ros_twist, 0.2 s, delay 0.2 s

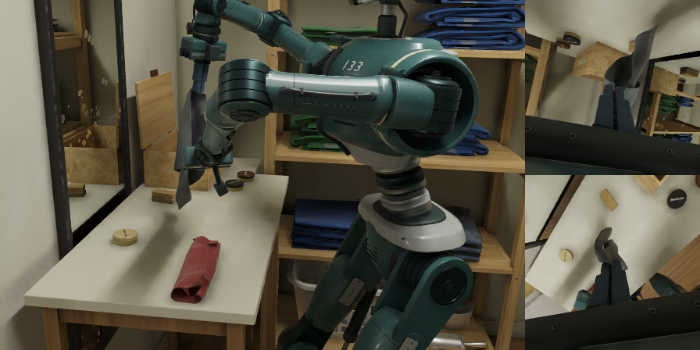R 373 -329 340, 14 -9 -99, -84 -54 -7, 2. L 379 -241 160, 4 -89 -46, 100 4 -1, 2. Base. Camera 527 1045 542, -22 -93 -30, -97 22 2

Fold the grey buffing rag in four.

right_twist: {linear: {x: -0.024, y: -0.012, z: -0.016}, angular: {x: 0.39, y: 0.03, z: -0.29}}
right_gripper: {position: 0.000}
left_twist: {linear: {x: -0.002, y: 0.041, z: 0.032}, angular: {x: 0.33, y: -0.03, z: -0.13}}
left_gripper: {position: 0.000}
cmd_vel: {linear: {x: 0.000, y: 0.000}, angular: {z: 0.00}}
